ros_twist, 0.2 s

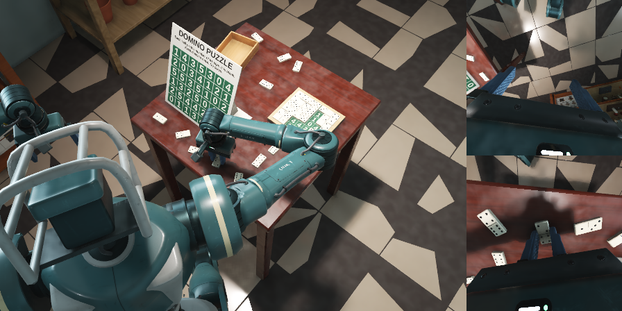R 358 -287 737, 1 0 -100, 66 75 1, 23. L 395 131 960, 0 0 -100, 0 100 0, 110. Base. Camera -295 -178 1879, 49 -12 -86, -31 -95 -4

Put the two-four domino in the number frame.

right_twist: {linear: {x: -0.017, y: -0.031, z: 0.051}, angular: {x: 0.00, y: 0.01, z: -0.37}}
right_gripper: {position: 0.013}
left_twist: {linear: {x: 0.000, y: 0.000, z: 0.000}, angular: {x: 0.00, y: 0.00, z: 0.00}}
left_gripper: {position: 0.110}
cmd_vel: {linear: {x: 0.000, y: 0.000}, angular: {z: 0.00}}
